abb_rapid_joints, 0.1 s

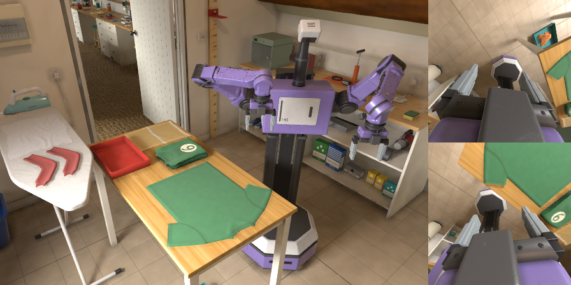R joints 152 55 60 120 -12 -117 96, 372 -204 1113, 0 0 -100, 0 -100 0, 94. L joints 151 22 30 89 -6 -91 55, 525 203 1080, 0 0 -100, 0 -100 0, 94. Torso joints 701. Base. Camera 1632 -308 1763, -86 -6 -50, -7 100 0
T_ROB_R: MoveAbsJ [151.9,55.3,59.6,119.7,-11.9,-116.7,95.8], vmax, fine, tool0;
T_ROB_R: g_MoveTo 94.0;
T_ROB_L: MoveAbsJ [151.0,22.4,29.9,88.8,-6.0,-91.1,54.8], vmax, fine, tool0;
T_ROB_L: g_MoveTo 94.0;
Set_torso [701.1];
Set_base [0.0,0.0,0.0];

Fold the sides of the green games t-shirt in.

T_ROB_R: MoveAbsJ [152.0,55.4,59.6,119.8,-11.9,-116.7,95.9], vmax, fine, tool0;
T_ROB_L: MoveAbsJ [151.2,22.4,29.9,88.9,-6.1,-91.0,54.9], vmax, fine, tool0;
Set_base [13.6,-0.8,-7.4];
